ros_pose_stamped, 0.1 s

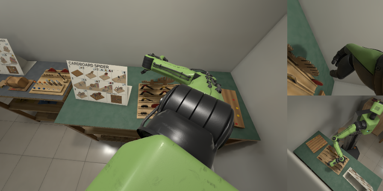R 325 -608 210, -55 -43 -72, 58 -81 4, 20, tips 15 29 124, 23 64 126, 6 64 126, -10 41 66. Base. Head -52 58. Camera 93 -55 774, 33 -42 -85, -79 -62 0
pose: {position: {x: 0.3250, y: -0.6082, z: 0.2101}, orientation: {x: 0.885, y: 0.277, z: -0.350, w: 0.133}}
gripper: {position: 0.0199}
thumb: {thumb_x: 0.0152, thumb_y: 0.0293, thumb_z: 0.1245}
index: {index_x: 0.0235, index_y: 0.0643, index_z: 0.1256}
middle: {middle_x: 0.0062, middle_y: 0.0642, middle_z: 0.1255}
ring: {ring_x: -0.0101, ring_y: 0.0405, ring_z: 0.0664}
base: {forward: 0.0000, left: 0.0000, turn_left: 0.000}
head: {pan: -0.907, tilt: 1.011}

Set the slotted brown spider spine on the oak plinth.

pose: {position: {x: 0.3247, y: -0.6078, z: 0.2075}, orientation: {x: 0.885, y: 0.277, z: -0.350, w: 0.133}}
gripper: {position: 0.0201}
thumb: {thumb_x: 0.0152, thumb_y: 0.0291, thumb_z: 0.1248}
index: {index_x: 0.0234, index_y: 0.0646, index_z: 0.1255}
middle: {middle_x: 0.0062, middle_y: 0.0646, middle_z: 0.1253}
ring: {ring_x: -0.0101, ring_y: 0.0405, ring_z: 0.0665}
head: {pan: -0.906, tilt: 1.012}
